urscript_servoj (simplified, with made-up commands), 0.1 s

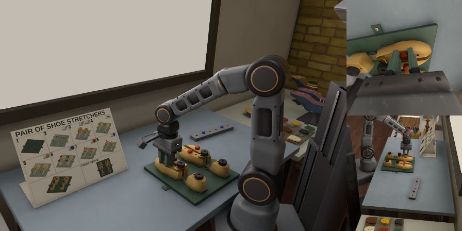R joints 26 0 127 0 52 -74, 352 -145 63, 0 0 -100, 74 -68 0, 19. Torso joints 327. Base. Camera 306 690 600, 3 -92 -40, -100 -6 5
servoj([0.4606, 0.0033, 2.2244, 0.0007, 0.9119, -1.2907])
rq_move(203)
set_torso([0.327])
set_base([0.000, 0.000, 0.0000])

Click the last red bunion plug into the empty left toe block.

servoj([0.4606, 0.0038, 2.2252, 0.0008, 0.9104, -1.2995])
rq_move(162)
set_base([0.000, 0.000, -0.0003])
